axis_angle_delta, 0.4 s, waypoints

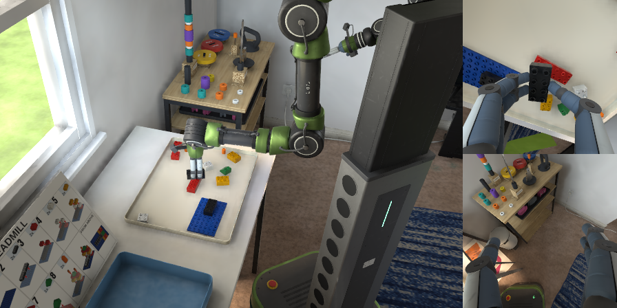R 512 -273 327, 72 1 -69, 1 -100 0, 126, tips 0 -75 146, 12 74 147, -12 74 147. L 318 421 93, -1 0 -100, 95 -32 -1, 25, tips 0 20 144, 12 -22 146, -12 -22 146. Base. Camera -812 876 1166, 69 -36 -63, -44 -90 4

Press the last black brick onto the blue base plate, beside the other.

right position: 0.0 0.0 0.0; rotation: 0.54 -0.83 -0.17 0.1
left position: -7.4 1.8 0.0; rotation: -0.01 0.01 1.00 31.1; gripper: 1.0; thumb: 0.0 -2.5 -1.2; index: 0.0 2.3 -0.9; middle: 0.0 2.3 -0.9
base: 0.0 0.0 0.0
